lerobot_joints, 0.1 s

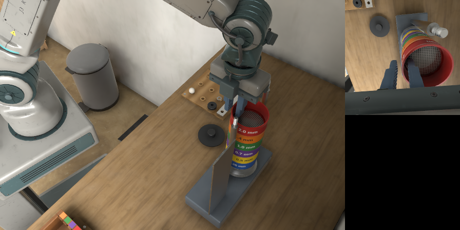R joints 29 29 -28 89 14 66 -73, 415 -403 256, 0 0 -100, 22 -98 0, 18. Torso joints 523. Base. Camera 58 -698 822, 33 51 -79, 80 -60 -5
{"j1.pos": 28.9, "j2.pos": 29.0, "j3.pos": -28.0, "j4.pos": 88.7, "j5.pos": 14.5, "j6.pos": 65.9, "j7.pos": -72.5, "grip.pos": 16, "t1.pos": 522.6, "forward.pos": 0.0, "left.pos": 0.0, "turn_left.pos": 0.0}

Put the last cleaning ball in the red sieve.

{"j1.pos": 28.9, "j2.pos": 28.8, "j3.pos": -28.0, "j4.pos": 88.3, "j5.pos": 14.3, "j6.pos": 66.5, "j7.pos": -72.4, "grip.pos": 16, "t1.pos": 522.7, "forward.pos": -0.2, "left.pos": 0.0, "turn_left.pos": 0.0}
